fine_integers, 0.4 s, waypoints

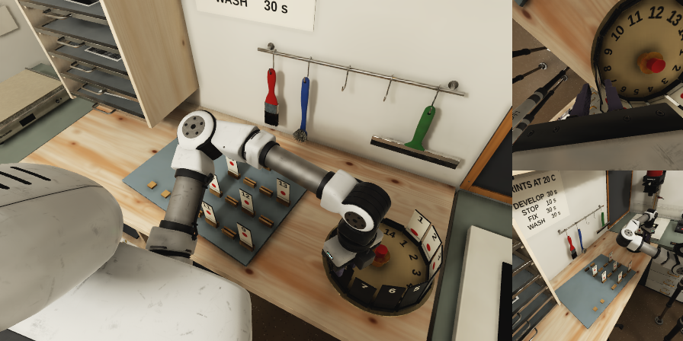R 470 -313 176, 1 0 -100, 74 -67 1, 26. Base. Camera 119 -261 844, 63 25 -74, 31 -95 -5
46961,-31270,17636,28687,12730,105,2604,0,0,0

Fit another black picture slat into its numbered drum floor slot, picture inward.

47110,-30699,22747,29170,11879,22,2604,-19,2,1
